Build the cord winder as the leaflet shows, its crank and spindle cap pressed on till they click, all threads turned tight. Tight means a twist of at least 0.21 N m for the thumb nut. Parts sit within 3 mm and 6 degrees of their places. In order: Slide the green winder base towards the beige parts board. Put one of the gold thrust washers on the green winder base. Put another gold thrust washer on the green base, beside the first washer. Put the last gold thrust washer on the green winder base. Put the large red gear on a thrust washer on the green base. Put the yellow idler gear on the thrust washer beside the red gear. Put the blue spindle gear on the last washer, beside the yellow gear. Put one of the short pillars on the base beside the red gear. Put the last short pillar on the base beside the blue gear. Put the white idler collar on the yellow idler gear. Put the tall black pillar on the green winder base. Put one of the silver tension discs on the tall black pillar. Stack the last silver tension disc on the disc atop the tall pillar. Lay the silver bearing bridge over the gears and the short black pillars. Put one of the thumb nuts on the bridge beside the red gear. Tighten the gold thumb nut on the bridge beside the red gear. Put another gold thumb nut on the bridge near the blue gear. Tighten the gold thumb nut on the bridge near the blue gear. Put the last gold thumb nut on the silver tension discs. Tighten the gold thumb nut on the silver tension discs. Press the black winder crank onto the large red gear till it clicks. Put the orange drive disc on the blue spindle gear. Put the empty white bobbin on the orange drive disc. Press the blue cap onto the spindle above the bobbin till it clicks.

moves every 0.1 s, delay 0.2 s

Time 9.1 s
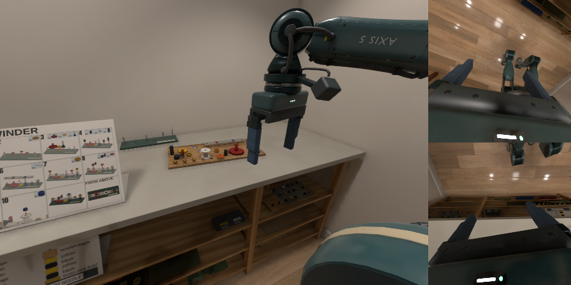C524 R533542332501600500417501444110e598501299 L401545246500600500583500556110e394502173 E466523

hold
R500497500 L500497500
R500491500e500491500 L500491500e500491500
R500483500e500483500 L500483500e500483500
R500478500e500479500 L500478500e500479500
R500475500e499478499 L500475500e501478500
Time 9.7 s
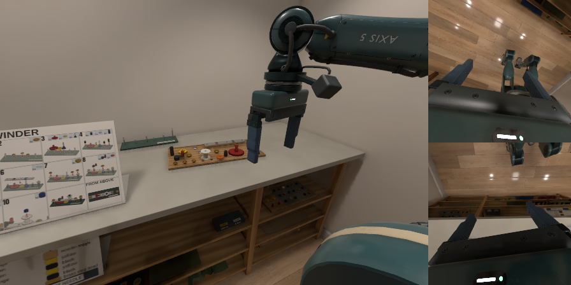C524 R533541332501600500417501444110e598502299 L401544246500600500583500556110e395503173 E466523

R500477500e499478499 L500477500e501479500
R500480500e500480500 L500480500e500480500
R500482500e501481501 L500482500e500480500
R500482500e501481501 L500482500e499480500
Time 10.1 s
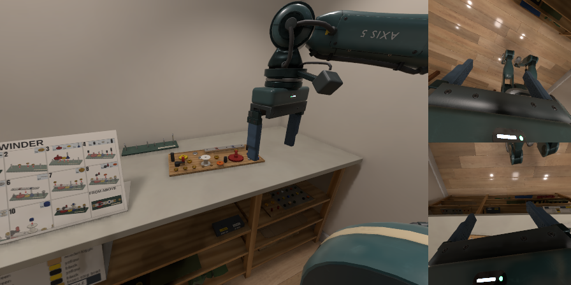C524 R533540332501600500417501444110e598500298 L401543246500600500583500556110e395501173 E466523

R500486500e502482501 L500486500e498482499
R500494500 L500494500
hold
hold
